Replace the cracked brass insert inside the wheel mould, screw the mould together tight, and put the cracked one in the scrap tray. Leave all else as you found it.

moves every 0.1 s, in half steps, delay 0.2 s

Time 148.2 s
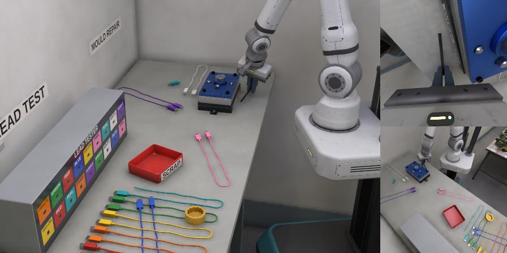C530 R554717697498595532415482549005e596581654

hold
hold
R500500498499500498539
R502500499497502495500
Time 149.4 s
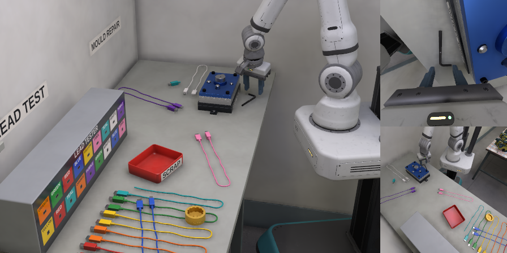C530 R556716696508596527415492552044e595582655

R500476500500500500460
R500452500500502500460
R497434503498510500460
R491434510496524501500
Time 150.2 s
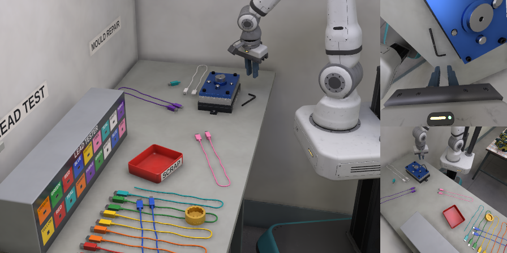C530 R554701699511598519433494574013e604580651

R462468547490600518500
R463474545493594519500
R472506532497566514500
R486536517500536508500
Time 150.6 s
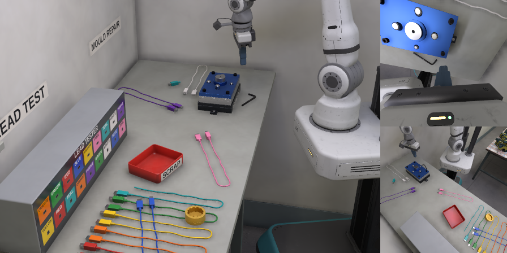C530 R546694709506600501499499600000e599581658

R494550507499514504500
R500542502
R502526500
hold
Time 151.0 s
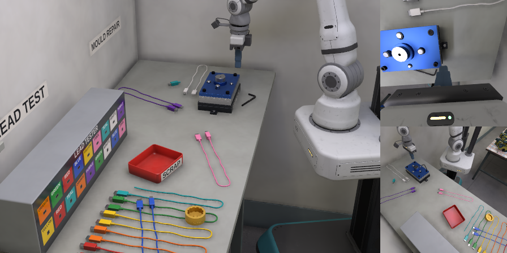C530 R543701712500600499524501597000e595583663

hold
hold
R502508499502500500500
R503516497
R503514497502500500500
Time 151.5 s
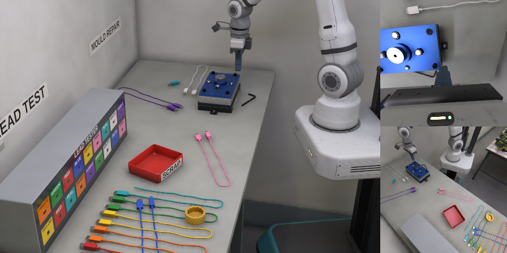C530 R543703712500600499524501597000e594584664

hold
hold
hold
R489500495
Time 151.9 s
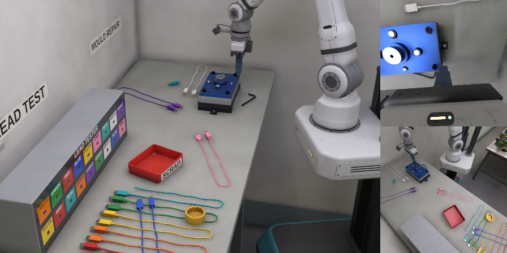C530 R543705712500600501524499597000e594584665

R478502491
R468502495
R469500501
R474500490
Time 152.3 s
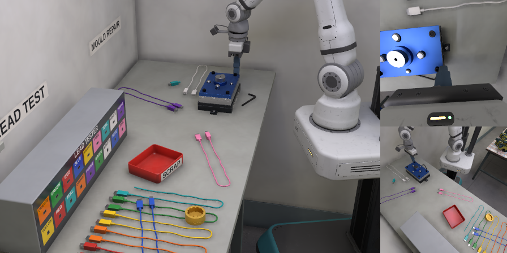C530 R541705711500600501524499597000e592584665

R484500474
R492502465498500500500
R498500467
R512500476
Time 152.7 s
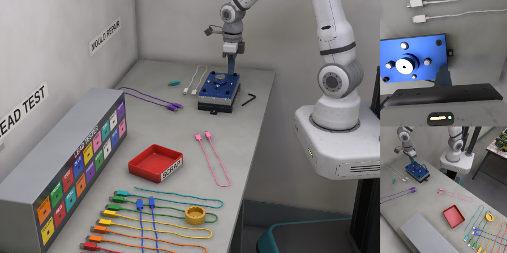C530 R536705708500600501524499597000e590585665

R524500485
R538500488
R542500496
R528500511
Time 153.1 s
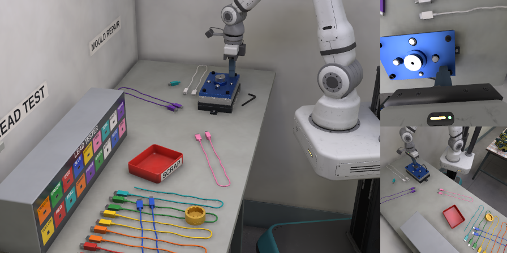C530 R538706704500600500524500597000e592584662

R516500526
R509500539
R501500539
R485500529
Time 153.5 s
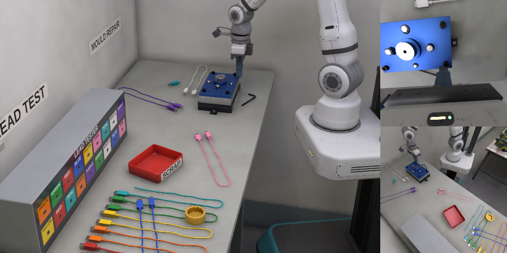C530 R544705706501600499524501597000e594583662

R473500518
R457500515
R453500505
R472500489
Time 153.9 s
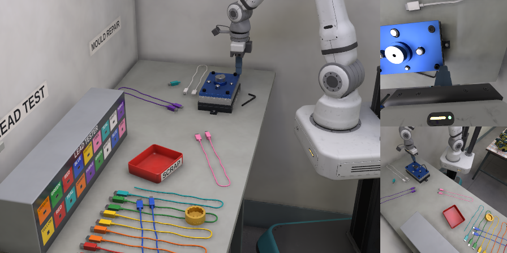C530 R542705711501600500524500597000e593584665

R484502474
R490502465
R498500467
R512500476
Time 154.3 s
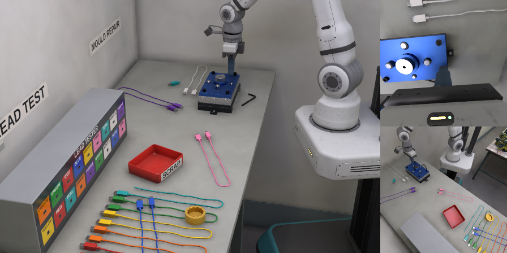C530 R536706708500600501524499597000e590585665

R525500483
R538500488
R540500497
R526500512
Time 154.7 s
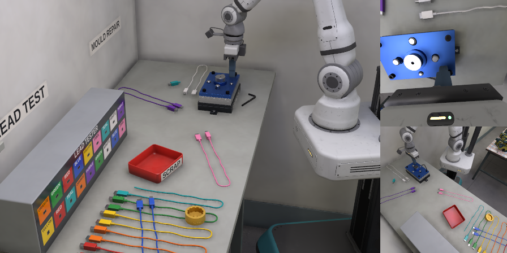C530 R538706704500600500524500597000e592584662

R516500526
R511500540
R503500540
R485500527
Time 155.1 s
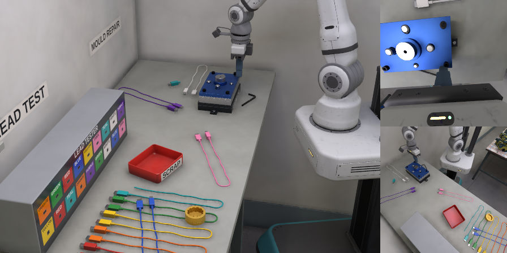C530 R544705706500600499524500597000e594583662

R473500518
R467500519
R471500518
R460498521
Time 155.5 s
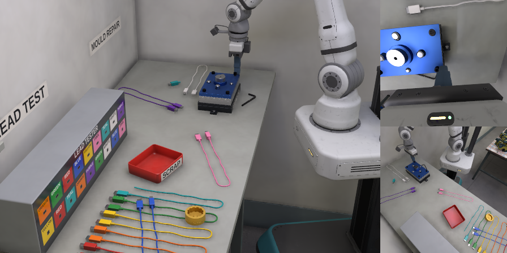C530 R541706711501600500524500597000e592584665

R440500521
R426500517
R428500516
R447500506
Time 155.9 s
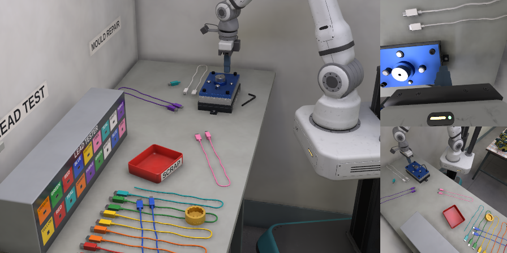C530 R531706715501600500524500597000e587587669

R462500495
R470500495
R469498501
R474500488
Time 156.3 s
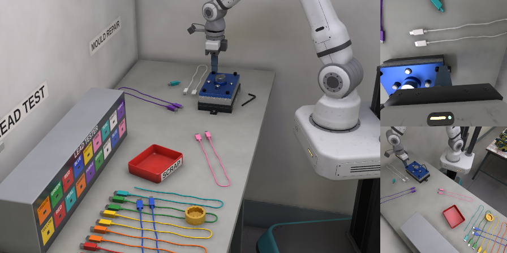C530 R521706716501600500524499597000e580590671

R482500471
R492500465
R498500467
R512500476
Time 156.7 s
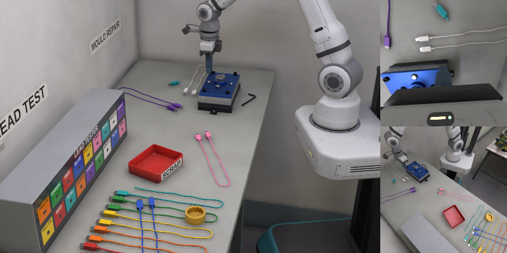C530 R516705713500600501524499597000e577591671

R526498486
R537500490
R538500497
R526500510
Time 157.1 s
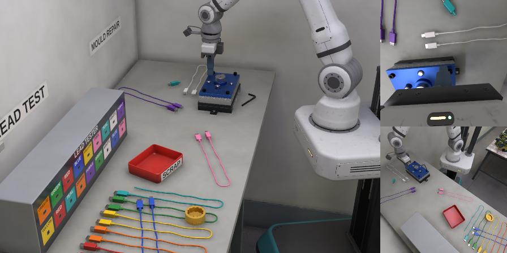C530 R518705709500600500524500597000e579590668

R517500525
R511500540
R502502544
R487500530
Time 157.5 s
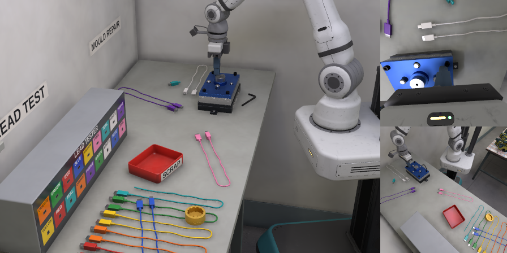C530 R524705710500600499524501597000e582588668

R473500518
R457500515
R451502507
R472502489
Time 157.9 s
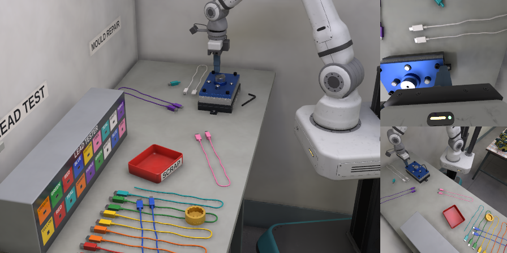C530 R522705716501600500524500597000e580590671

R484502472
R492502465
R498502467
R512500476
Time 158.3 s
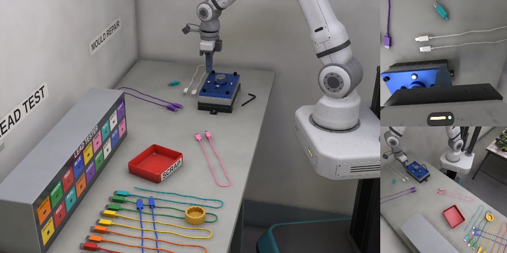C530 R516705713500600501524499597000e577591671

R525500483
R538500488
R538500497
R526500510
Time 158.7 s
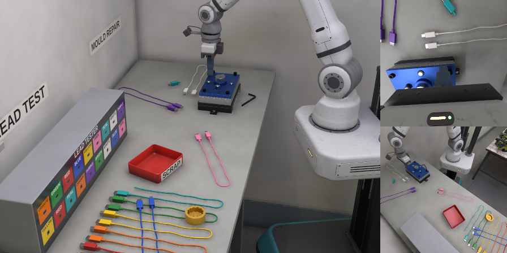C530 R518706709500600500524500597000e579590668

R516500526
R511500540
R503500538
R499500522
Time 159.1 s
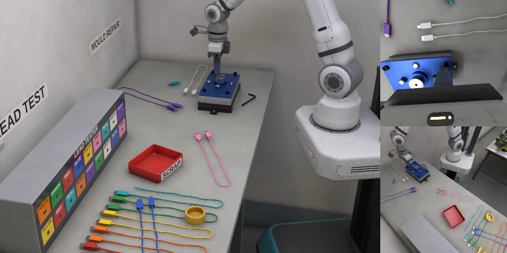C530 R524705711500600500524500597000e582588668

hold
hold
hold
hold
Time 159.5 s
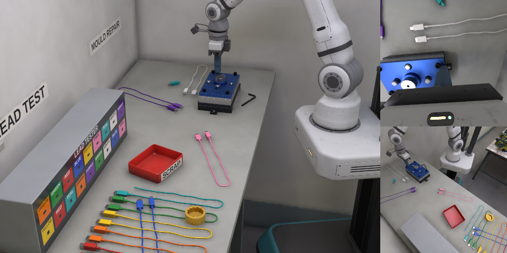C530 R524705714500600500524500597000e582589670

R485500505
R473500508
R468500513
R476500513
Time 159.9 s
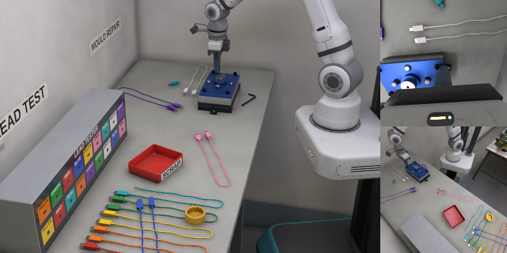C530 R523705715500600500524500597000e581589670

R474498498
R468496472
R466494434
R470492409
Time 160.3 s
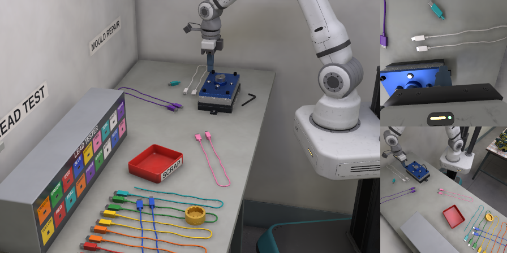C530 R517705716500600500524500597000e578592672

R474494393
R473498389
R474502391
R473502397
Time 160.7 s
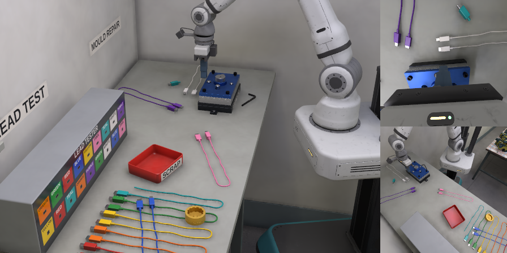C530 R510704697500600501524499597000e577590664

R477504408
R484506422
R498506446
R514504468
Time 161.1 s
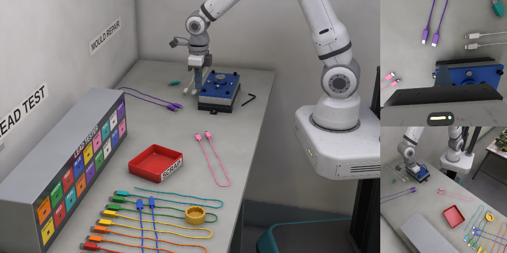C530 R505705676500600501524499597000e575589656

R523502491
R526500504
R530498505
R531500499
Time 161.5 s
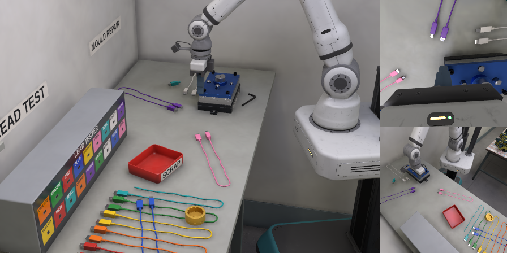C530 R508706671500600500524500597000e577588653

R526500510
R518500527
R510500537
R501502537
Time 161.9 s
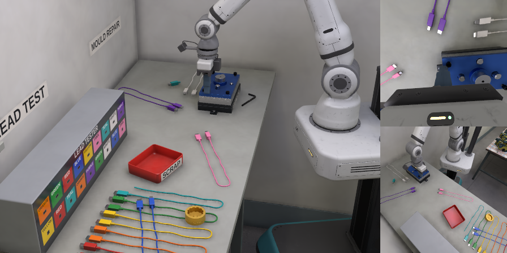C530 R514705671500600500524500597000e581586653

R486500525
R473500518
R457500515
R452502505
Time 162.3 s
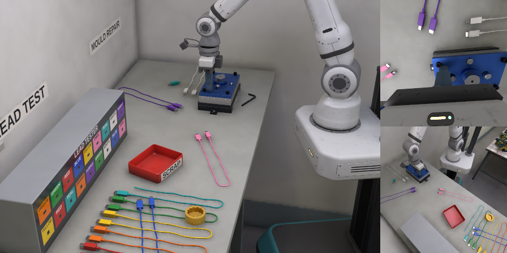C530 R515705677502600499524500597000e580586655

R472502487
R484502472
R491502461
R496502464
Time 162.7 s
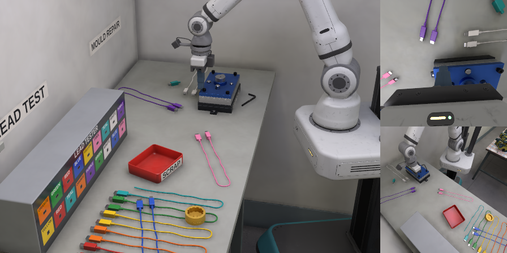C530 R507705678500600501524499597000e576588656

R512502476
R526500484
R538500488
R538502497
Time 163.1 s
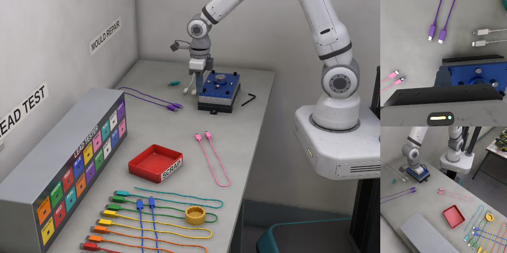C530 R507705672499600500524500597000e576588653

R526500510
R517500525
R512500538
R503502538
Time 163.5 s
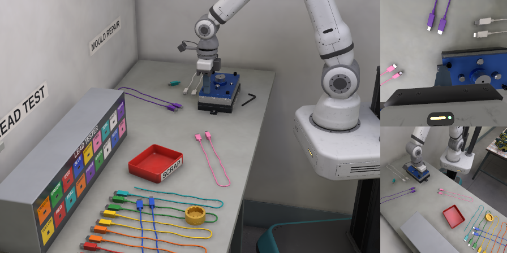C530 R513705671500600500524500597000e581586653

R485500527
R473500518
R460500513
R456502504
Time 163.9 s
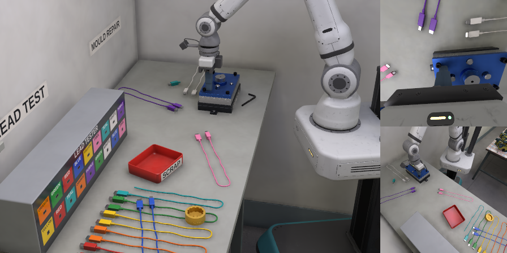C530 R515705677501600500524500597000e581586655

R472502487
R482502473
R489502460
R496502466
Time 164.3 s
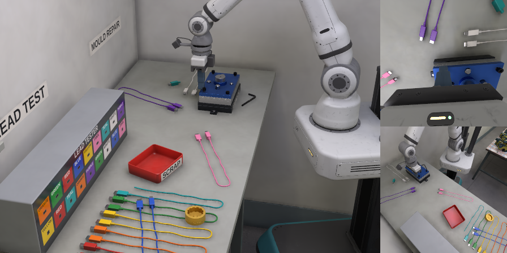C530 R508705678500600501524499597000e576588656

R511500478
R525500483
R530500485
R527500482
